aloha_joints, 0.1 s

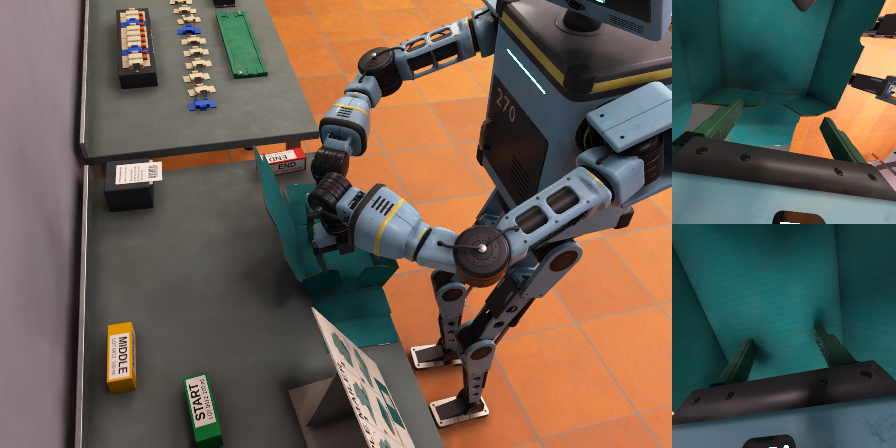R joints 72 16 -90 71 72 -68 -32, 477 -47 816, 0 14 -99, 100 -2 0, 80. L joints 70 18 -68 70 72 -103 -45, 470 123 909, -27 1 -96, -96 5 27, 108. Torso joints 514. Base. Camera 753 933 1876, -20 -68 -71, -97 23 6
[1.219, 0.307, -1.180, 1.225, 1.248, -1.802, -0.778, 0.98, 1.253, 0.272, -1.572, 1.242, 1.261, -1.192, -0.553, 0.73, 0.514, 0.000, 0.000, 0.000]

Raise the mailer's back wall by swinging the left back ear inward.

[1.178, 0.332, -1.187, 1.271, 1.237, -1.782, -0.760, 0.88, 1.251, 0.271, -1.575, 1.236, 1.252, -1.183, -0.545, 0.73, 0.512, 0.000, 0.000, 0.000]
